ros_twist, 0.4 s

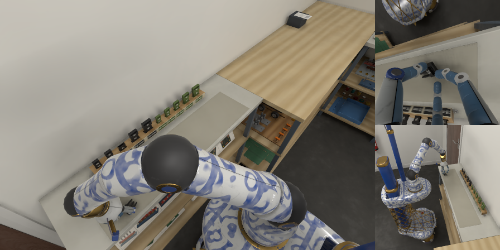R 443 289 30, 5 -21 -98, 74 66 -11, 28, tips 0 -33 147, 2 1 143, -27 16 147. Base. Camera 101 283 793, 45 -45 -77, -73 -69 -2

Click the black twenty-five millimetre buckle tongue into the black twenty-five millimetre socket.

twist: {linear: {x: -0.007, y: 0.001, z: -0.022}, angular: {x: 0.00, y: 0.00, z: 0.00}}
gripper: {position: 0.028}
thumb: {thumb_x: 0.000, thumb_y: 0.000, thumb_z: 0.000}
index: {index_x: 0.000, index_y: 0.000, index_z: 0.000}
middle: {middle_x: 0.000, middle_y: 0.000, middle_z: 0.000}
cmd_vel: {linear: {x: 0.000, y: 0.000}, angular: {z: 0.000}}
